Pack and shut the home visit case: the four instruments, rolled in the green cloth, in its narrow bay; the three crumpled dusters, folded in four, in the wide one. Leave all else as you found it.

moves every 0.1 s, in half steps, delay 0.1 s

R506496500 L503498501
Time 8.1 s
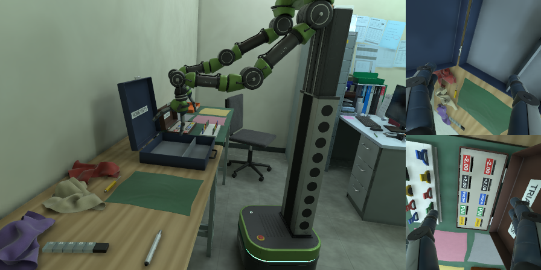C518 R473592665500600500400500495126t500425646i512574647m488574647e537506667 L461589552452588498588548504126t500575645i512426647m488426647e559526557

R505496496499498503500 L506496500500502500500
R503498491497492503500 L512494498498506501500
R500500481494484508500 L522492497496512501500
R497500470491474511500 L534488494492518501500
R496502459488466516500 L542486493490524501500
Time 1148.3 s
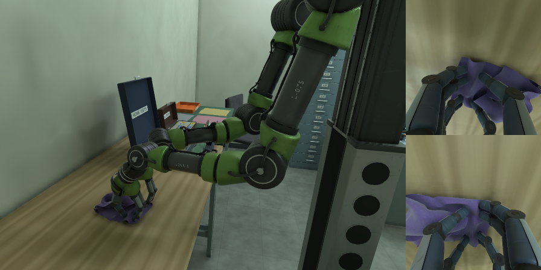C518 R450630448501599490599498487016t500483646i512518646m488516647e548557478 L446629428504599510401503513016t500517646i512482646m488485647e539559387

R502504499t500506500i500496500m500495500 Lt500495500m500506500
Rt500506500i500496500m500495500 Lt500495500i500500501m500506500
Rt500506500i500496501m500495500 Lt500495500m500506500
Rt500506500m500494500 Lt500494500m500506500
R503504501t500506500i500496501m500494500 Lt500494499i500499500m500506499
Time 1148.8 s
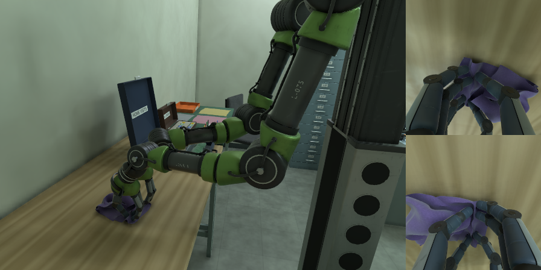C518 R450630448501599490599498487004t500491646i512513646m488509647e548557478 L446629428504599510401502513005t500511646i512484646m488493647e540559387

Rt500507499i500498500m500494499 Lt500494499m500506499
Rt500503499i500500499m500493499 Lt500493499
R503504501t500505498i500498499m500496498 Lt500493497i500505499m500506497
Rt500516492i500489496m500487494 Lt500481490i500514496m500516492
Rt500526485i500480492m500479489 Lt500472481i500523491m500525486
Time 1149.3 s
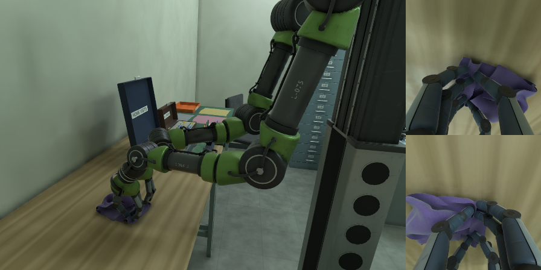C518 R450629448501599489599498487001t500492647i512513646m488508648e548557478 L446629428503599510401502513001t500508646i512483646m488495648e540559387

R503504501t500533478i500475488m500473485 Lt500470479i500525489m500526484
Rm500473485 L504506499t500471480i500522490m500526485
R503504501
Rt500531479
hold
R503504501
hold
L504506499
R503506501
hold
R503504501
hold
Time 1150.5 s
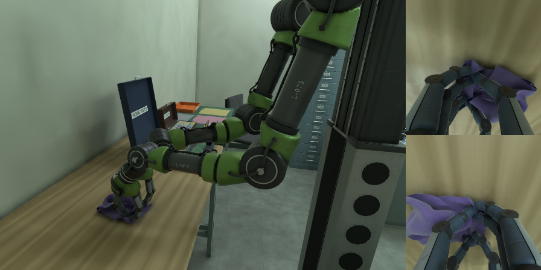C518 R450630448501599489599498487000t500495646i512509646m488507647e548557478 L446629428503599511401502513000t500506645i512488644m488496647e540559387

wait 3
R503506501
L504504499
hold
hold
R503502501 L504502499
R503500501 L504500499
R503494501 L504494499
R503486501 L502486499
R501476502501500502500 L502478499501500502500t500472481i500518492
R499468503501500504500 L500470500499500504500
R497462503501500504500 L498464501
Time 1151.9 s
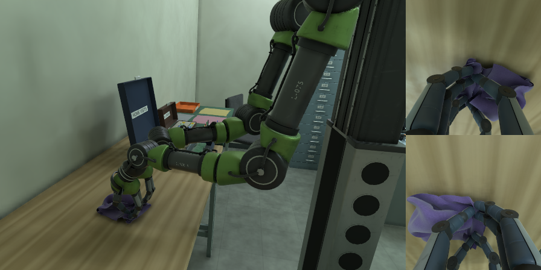C518 R450628448500599489599498487000t500495646i512509645m488507647e548557478 L446627428503599511401502513000t500505645i512492643m488496647e540559386

R495458504502500506500 L494460502499500504500
R489452506500500506500 L490454503500500506500
R487448506501500508500 L487448504501500508500
R483444505501500508500 L487444504501500508500
R483442505501500508500 L485442505501500508500
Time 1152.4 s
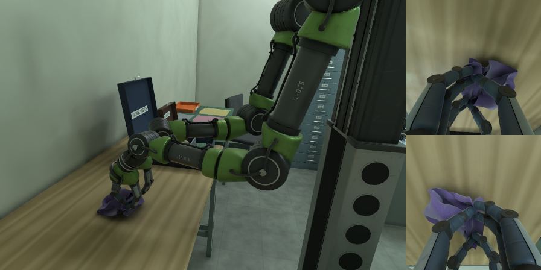C518 R448619449496599490599502487000t500495646i512509645m488507647e550557479 L444619429499599511401498513000t500505645i512492643m488496647e541560386

R485440505502500508500 L487440504501500508500
R485438505502500508500 L487438504501500508500
R487436506503500510500 L489436504501502508500
R491432505501500510500 L491432505501502510500
R494428506501502510500 L495428504501502510500
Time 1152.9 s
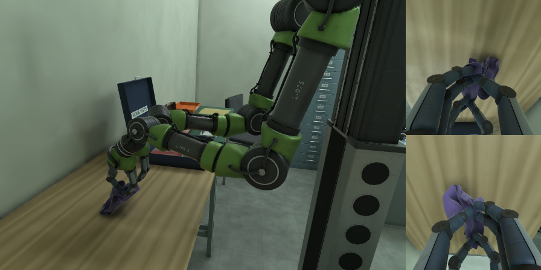C518 R444607450490599491599509487000t500495646i512509645m488507647e549557479 L441607430493599511401492513000t500505645i512492643m488496647e541560386

R497426505501502510500 L497426505501500510500
R497424505501502510500 L499424504501500510500
R499424504501502510500 L499424504501502510500
R500424506501502510500 L501424504501502510500
R500424506501502510500 L501424504501502510500
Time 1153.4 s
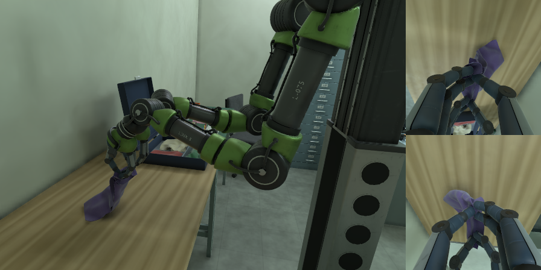C518 R443592451483598492598516486000t500495646i512509645m488507647e550557479 L440592431486598512402484514000t500505645i512492643m488496647e541560386

R504424505503500510500 L506424505501502510500
R508422504504500511500 L509422503501502510500
R511422503504500511500 L513424502501500510500
R515424501501502510500 L515424501501500510500
R518424503501502510500 L519424500501500510500
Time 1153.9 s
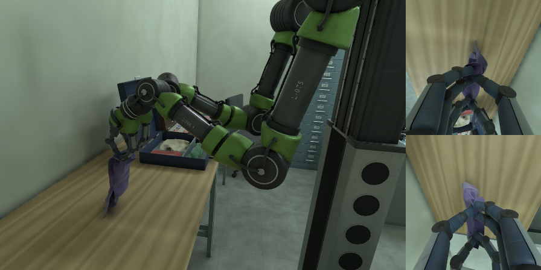C518 R444576452476597493596523486000t500495646i512509645m488507647e551558479 L440576431479597513404477514000t500505644i512492643m488496647e541560387

R520426502501502510500 L520424502501502510500
R520424502501500510500 L520424502501502510500
R519426500503500510500 L520426502501500510500
R517430501503500510500 L517430501501500510500
R515438501502502508500 L516438499501500510500
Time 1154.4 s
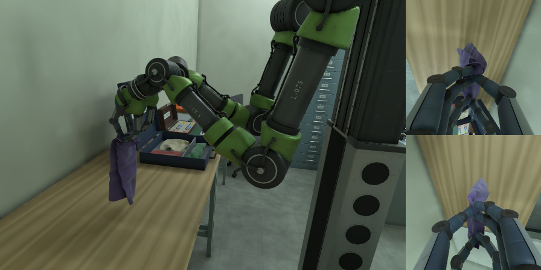C518 R447561452469595494594530486000t500495646i512509645m488507647e551558478 L444561432472595514406470514000t500505644i512492643m488496647e541559388

R513454502502502506500 L513452500
R509466501 L511466501
R506480500501500502500 L506480500501500502500
hold
hold
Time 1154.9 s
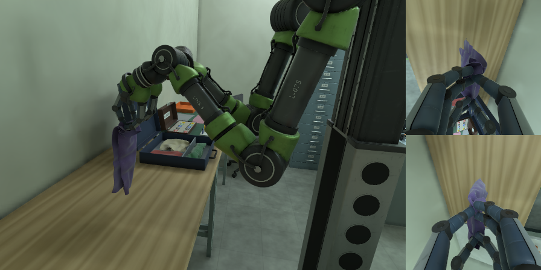C518 R448553452466594496593533485000t500495646i512509645m488507647e550557477 L445553432469594515407466514000t500505644i512492643m488496647e540559389

hold
hold
hold
hold
hold
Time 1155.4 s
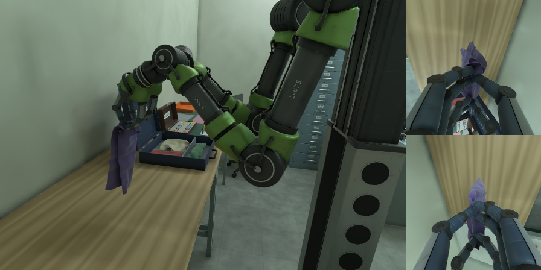C518 R448553452466594495593533486000t500495646i512509645m488507647e550557477 L445553432469594515407466514000t500505644i512492643m488496647e540559388

hold
hold
hold
hold
hold
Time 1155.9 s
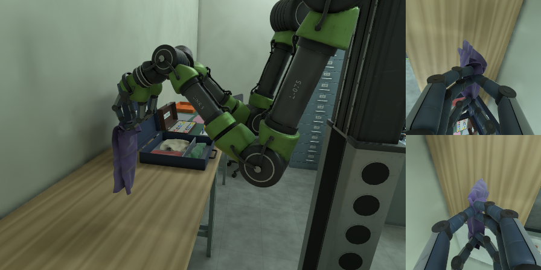C518 R448553452466594495593533486000t500495646i512509645m488507647e550557477 L445553432469594515407466514000t500505644i512492643m488496647e540559388

hold
hold
hold
hold
hold
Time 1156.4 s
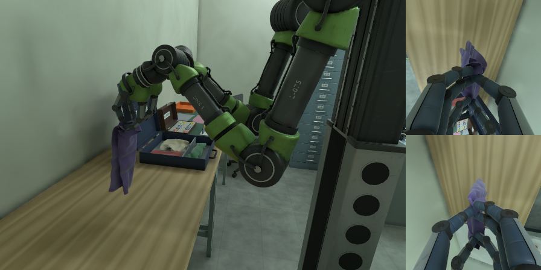C518 R448553452466594495593533486000t500495646i512509645m488507647e550557477 L445553432469594515407466514000t500505644i512492643m488496647e540559388

hold
hold
R506498500 L506498500
R511496501 L511496501499500498500
R520492504499500498500 L520492502499500496500
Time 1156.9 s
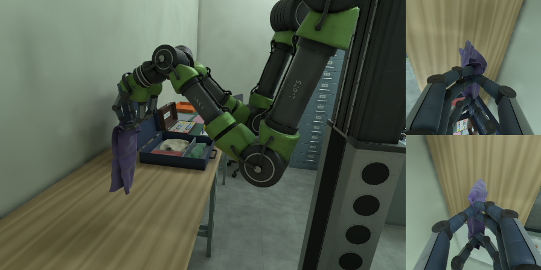C518 R449553452466594495593533486000t500495646i512509645m488507647e550557477 L446553432469594515407466514000t500505644i512492643m488496647e540559388

R527490506498500494500 L527490504498500494500
R536486507498500492500 L535486506498500492500
R540486506499500490500 L540484506499500492500
R544484507499500490500 L544482507499500490500
R546484506499500490500 L546484506499500490500
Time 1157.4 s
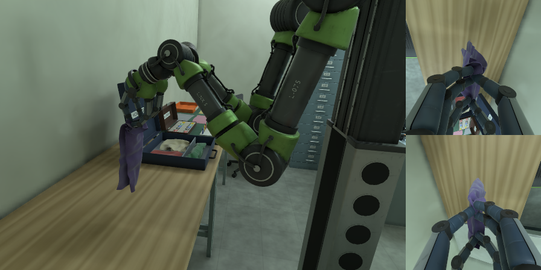C518 R454551453470595494594529485000t500495646i512509645m488507647e551557478 L451551433473595514405471514000t500505644i512492643m488496647e540559389

R544484507499500490500 L542484508497500490500
R540486506499500492500 L537486505498500492500
R531488505500500494500 L529488505498500494500
R522492503499500496500 L522492503
L513496502499500496500
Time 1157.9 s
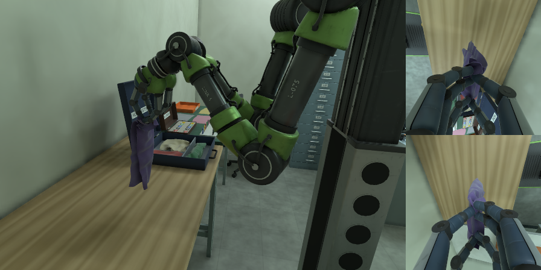C518 R462548454475597494596524485000t500495646i512509645m488507647e552558478 L459549434478597513404476515000t500505644i512492643m488496647e540559390

hold
hold
hold
hold
hold
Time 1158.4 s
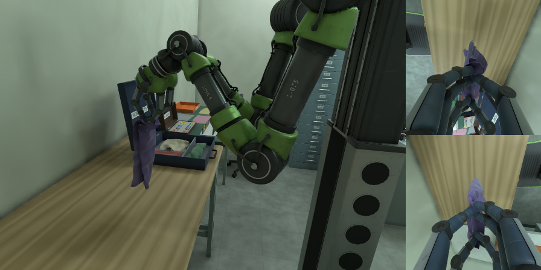C518 R463548454476597493596523485000t500495646i512509645m488507647e552558478 L460548434479597513404478515000t500505644i512492643m488496647e540559391

B500496500
B500489500
L503498501 B500480500
B500471500
B500462500
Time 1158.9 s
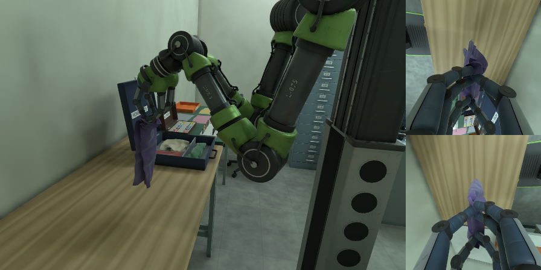C518 R464548458476597494596523485000t500495646i512509645m488507647e552558482 L460548438479597513404478515000t500505644i512492643m488496647e540559395

B500454500
B500448500
B500442500
B500437500
B499432500
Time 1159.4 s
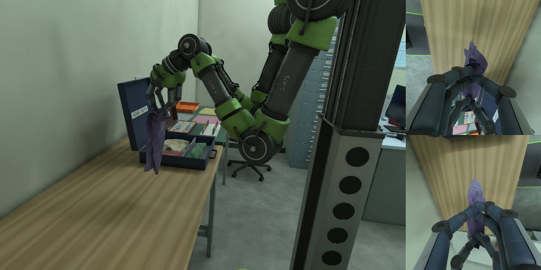C518 R468548485476597493596523485000t500495646i512509645m488507647e556558505 L465548464479597513404478515000t500505644i512492643m488496647e544559418

R503498503 B499430500
B500428500
B500428499
B500429499
B499431500
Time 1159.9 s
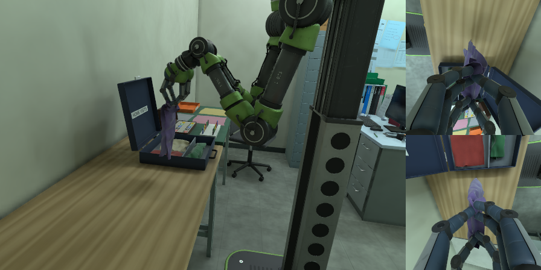C518 R474548524476597493596523485000t500495646i512509645m488507647e563558548 L471548504479597513404478515000t500505644i512492643m488496647e551559461

B500435500
B500440500
B500446500
B499452500
B500459500
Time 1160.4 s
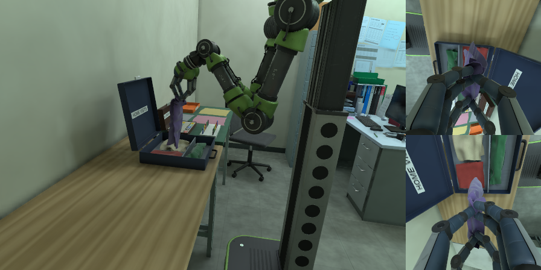C518 R479548552476597493596523485000t500495646i512509645m488507647e567558572 L476548532479597513404478515000t500505644i512492643m488496647e555559485

B500467500
B500476500
B500486500
hold
hold
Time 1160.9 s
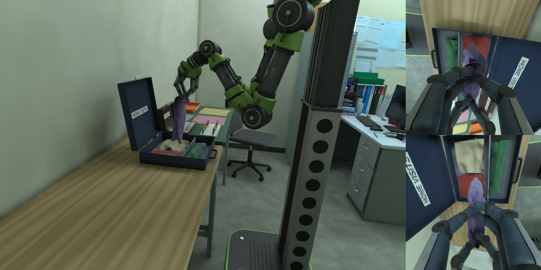C518 R481548565476597493596523485000t500495646i512509645m488507647e570558588 L478548545479597512404478515000t500505644i512492643m488496647e558559500

hold
hold
hold
hold
hold
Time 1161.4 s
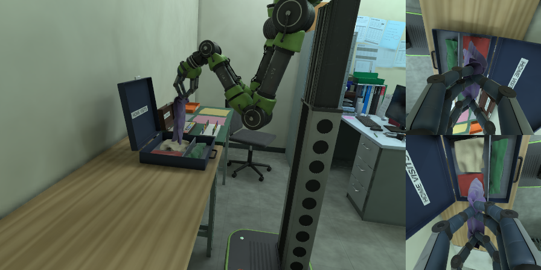C518 R481548564476597493596523485000t500495646i512509645m488507647e570558588 L478548544479597513404478515000t500505644i512492643m488496647e558559501

hold
hold
hold
hold
hold
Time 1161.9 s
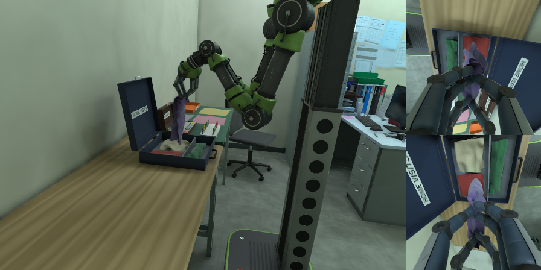C518 R481548564476597493596523485000t500495646i512509645m488507647e570558588 L478548544479597513404478515000t500505644i512492643m488496647e558559501

hold
hold
hold
hold
hold
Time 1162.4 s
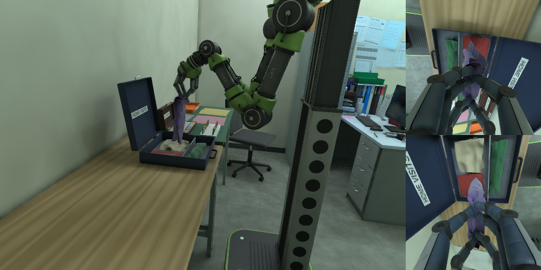C518 R481548564476597493596523485000t500495646i512509645m488507647e570558588 L478548544479597513404478515000t500505644i512492643m488496647e558559501

hold
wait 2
R503504501499500498500 L503504501499500498500
R504510501499500496500 L504510501499500496500
R505522503499500492500 L505520503499500492500
R506532506498500488500 L508532504499500490500
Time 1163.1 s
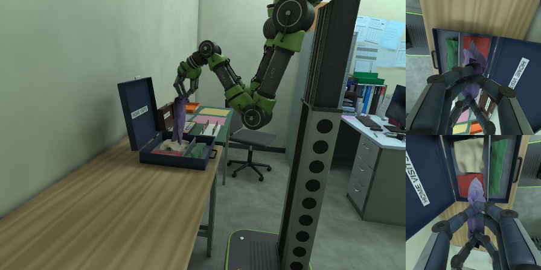C518 R481549564477597493596522485000t500495646i512509645m488507647e570558588 L478549544480597513403478515000t500505644i512492643m488496647e558559501

R507542508497500484500 L508542506498500486500
R507550510496500482500 L509550508497500484500
R507550508498500482500 L507550508498500482500
R506548506499500484500 L506548506498500482500
R504542505498500486500 L503542503499500484500
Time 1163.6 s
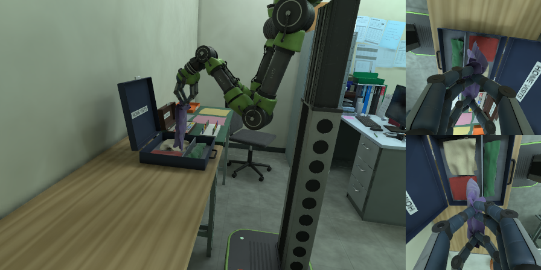C518 R482557565487599491598512485000t500495646i512509645m488507647e571558589 L479557545490599511402488515000t500505644i512492643m488496647e558559500

R501538504498500488500 L503538501498500486500
R499532503498500488500 L501532502499500490500
R499530503499500490500 L498530501499500490500
R496526501499500492500 L494526502499500492500
R494524502498500492500 L492524501498500492500
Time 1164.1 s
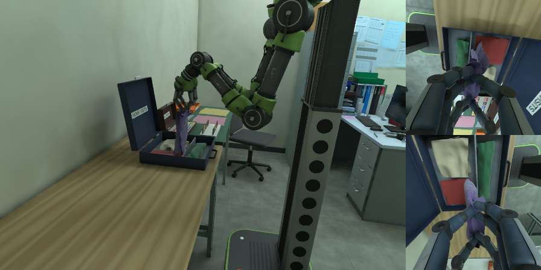C518 R482565566496599490599502485000t500495646i512509645m488507647e570558590 L479565546499599510401498515000t500505644i512492643m488496647e558559500

R490520501498500494500 L490520501498500494500
R489518504498500494500 L488518502499500496500
R486518502501500496500 L486516502499500496500
R484516503 L486516502
R482514504 L484514501499500498500
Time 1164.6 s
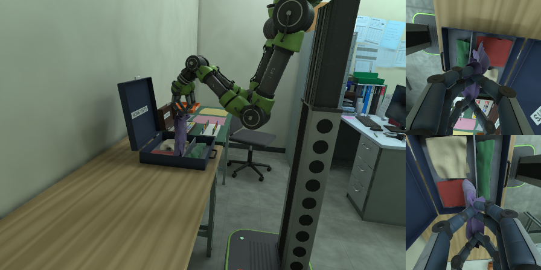C518 R480570567501599489599497485000t500495646i512509645m488507647e569558590 L477570546504599509401502515000t500505644i512492643m488496647e556558501

R480512504 L482514502
R478512505 L478512503
R476512503 L476512503
R474512504 L472510505
R472510505 L472510505
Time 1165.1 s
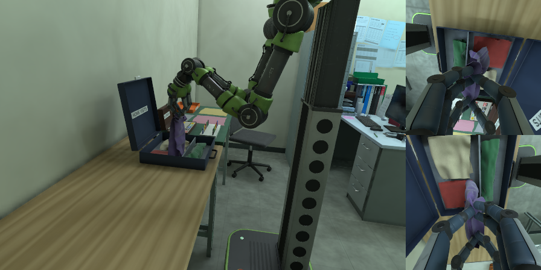C518 R476573567502599489599497485000t500495646i512509645m488507647e566557590 L473573547505599509401503515000t500505644i512492643m488496647e553558501

R470510505 L470510505
R470510505 L470510505
R478506505 L480506502
hold
L498500501
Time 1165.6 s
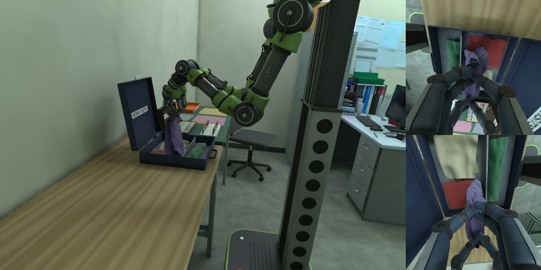C518 R469575568502599489599497485000t500495646i512509645m488507647e562556589 L466575548505599509401504515000t500505644i512492643m488496647e550556503

hold
L502498499
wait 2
R502500499
L501498497
hold
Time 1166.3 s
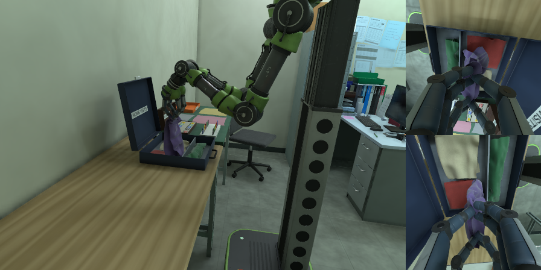C518 R469575568501599489599497485000t500495646i512509645m488507647e562556590 L466575548505599509401503515000t500505644i512492643m488496647e549556503

hold
R492504501 L492504501
R482510502 L482510502
R472516505 L472516505501500502500
R468518506501500502500 L468518504
R468520506 L468520506501500504500
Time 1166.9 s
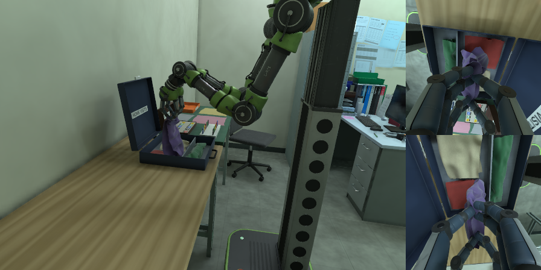C518 R465578569502599490599497485000t500495646i512509645m488507647e560555589 L462577549504599509401503515000t500505644i512492643m488496647e547556504

R468522506499500504500 L470522503
R470524505499500504500 L470524505501500504500
R470524505 L470524503501500504500
R470524505501500504500 L470524505499500504500
R470524505501500504500 L470526505499500504500
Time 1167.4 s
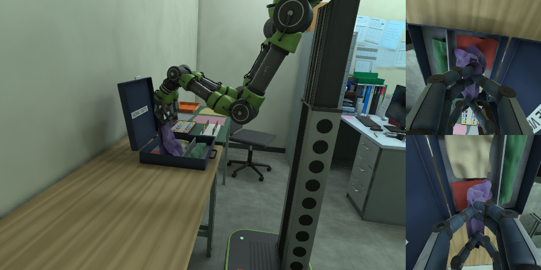C518 R459582570500599489599499485000t500495646i512509645m488507647e558554589 L456582549503599510401501515000t500505644i512492643m488496647e545555504

R470526505502500506500 L472526505499500504500
R472526505 L472526505501500504500
R473526507 L472526505501500504500
R473526507501500504500 L472526505501500504500
R473528507 L473528502501500504500
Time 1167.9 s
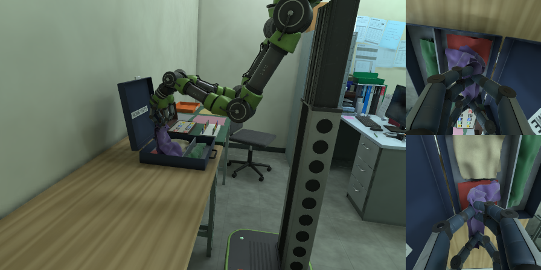C518 R453588571497599490599501485000t500495646i512509645m488507647e555552589 L450588551501600510401499515000t500505644i512492643m488496647e543553505

R474528504499500504500 L473528502501500504500
R474526504499500504500 L473526502501500504500
R474526504500500506500 L474526504500500506500
R476526503 L476524503
R478526505502500506500 L478526503500500506500
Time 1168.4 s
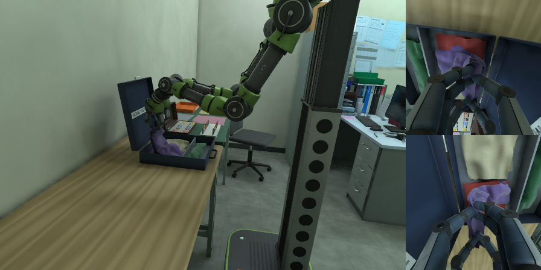C518 R447593572495599490599504485000t500495646i512509645m488507647e552551590 L444593551498599510401496515000t500505644i512492643m488496647e540552506

R478524505502500506500 L478524503502500506500
R478524505502500506500 L478524503502500506500
R480522504502502506500 L480522502502500506500
R482520504 L482520504
R488514502499500504500 L488516502499500504500
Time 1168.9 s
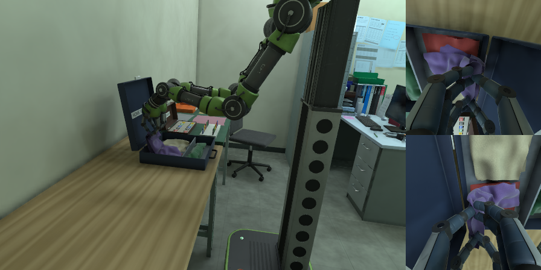C518 R442599572492599491599507485000t500495646i512509645m488507647e550550589 L439599552495599511401493515000t500505644i512492643m488496647e538551507

R492510502499500504500 L492510501
L498504501
hold
hold
hold
R504494499 L506494498
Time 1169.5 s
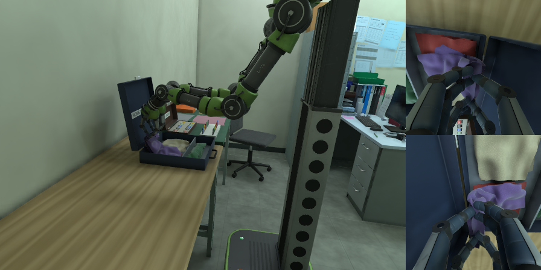C518 R440601573489599491598509484000t500495646i512509645m488507647e549550590 L437600553493599511402491515000t500505644i512492643m488496647e537551507

R508490499 L508488498
R516478497 L516478497
R524470497 L523470495501500502500
R532458494 L531460492
R536452493501500502500 L535454491
